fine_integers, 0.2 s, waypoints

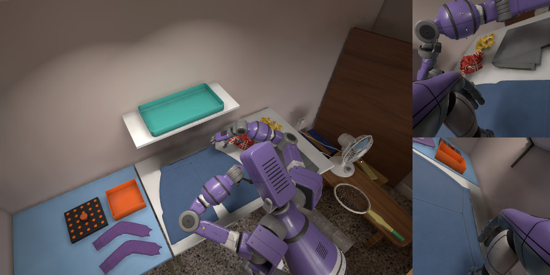R 630 -236 108, 16 -2 -99, 80 59 12, 46, tips 15 16 124, 21 77 125, 4 78 126, -12 78 122. L 384 -84 145, 1 0 -100, -43 90 0, 47, tips 15 -16 124, 21 -78 125, 4 -77 125, -12 -78 122. Base. Camera 10 594 1329, 44 -51 -74, -78 -63 -3
63046,-23603,10757,13548,26653,798,4591,1522,1646,12395,2091,7709,12498,412,7764,12577,-1239,7847,12168,38423,-8381,14475,-6902,30585,13,4657,1508,-1610,12443,2095,-7790,12513,408,-7746,12508,-1240,-7845,12164,0,0,0

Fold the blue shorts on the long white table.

64453,-24257,10160,13423,26681,695,4609,1534,1612,12398,2088,7730,12500,413,7757,12581,-1242,7892,12165,35568,-11269,13275,-4616,31012,5,4677,1547,-1608,12414,2092,-7809,12515,411,-7765,12512,-1242,-7880,12161,-72,14,2
